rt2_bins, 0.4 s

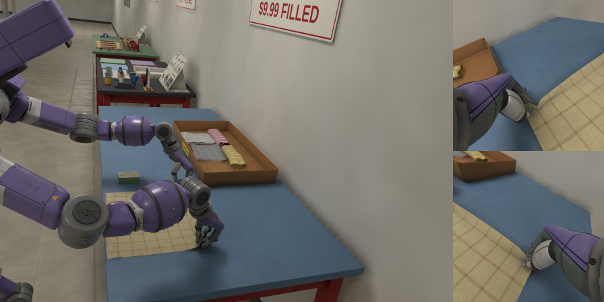R 661 -138 25, -22 18 -96, 97 18 -19, 0, tips 15 41 125, 20 52 126, 3 49 125, -13 47 122. L 660 199 25, -23 -25 -94, -97 18 19, 0, tips 14 -42 123, 22 -54 125, 4 -54 125, -12 -50 121. Base. Camera 363 -1011 694, 34 86 -37, 94 -32 12

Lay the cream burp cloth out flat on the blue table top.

0 131 128 127 127 126 128 255 128 128 128 128 128 128 128 128 128 128 128 128 131 128 127 130 126 128 255 128 128 128 128 128 128 128 128 128 128 128 128 128 128 128
